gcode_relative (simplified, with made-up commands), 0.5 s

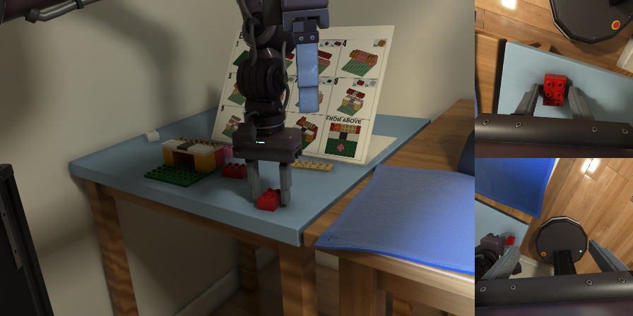R 374 44 1008, 0 0 -100, 0 -100 0, 110. L 307 235 781, 0 0 -100, -93 36 0, 47. Base. Camera 360 -494 1129, -13 93 -35, 99 11 -9

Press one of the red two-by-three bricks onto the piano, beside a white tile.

T2 G91 G1 X-0.1 Y0.4 Z3.1 A0.0 B-0.3 C0.3 S0.2
